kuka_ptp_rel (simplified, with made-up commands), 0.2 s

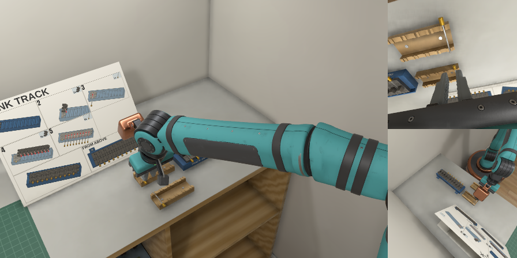R joints -39 2 106 -10 54 26, 601 398 74, 33 9 -94, -29 96 -1, 16. Camera -109 496 824, 73 -24 -64, -32 -95 0

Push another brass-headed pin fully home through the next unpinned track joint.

PTP_REL {A1 -0.03, A2 0.22, A3 0.38, A4 -0.09, A5 -0.60, A6 0.17}
